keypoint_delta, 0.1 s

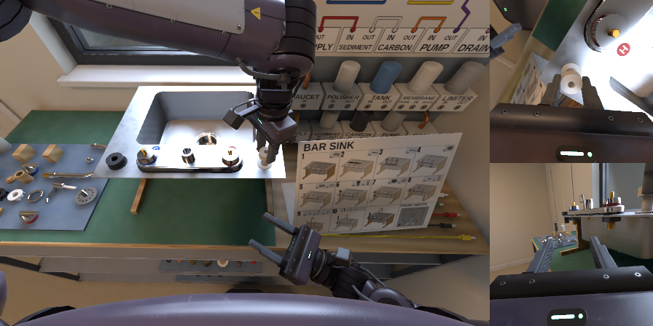R 36 462 160, -86 -20 46, 47 0 88, 57. L 49 382 318, -1 100 -1, -50 0 86, 31. Base. Head 0 53. Camera 646, 0 80 60, 100 0 0

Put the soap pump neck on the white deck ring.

R500500500 L500514501516499474485499527
